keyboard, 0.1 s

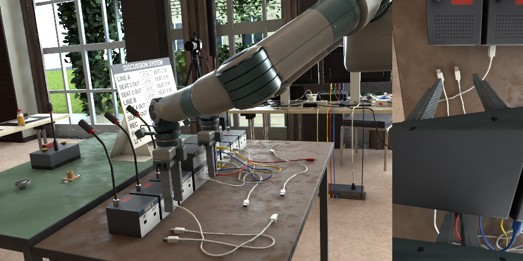R 26 471 1403, 0 100 -1, 41 0 91, 12. L -94 424 1038, 0 100 0, 27 0 96, 68. Base. Camera 516, -2 21 98, 100 8 0

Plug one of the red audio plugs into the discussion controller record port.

R> x12
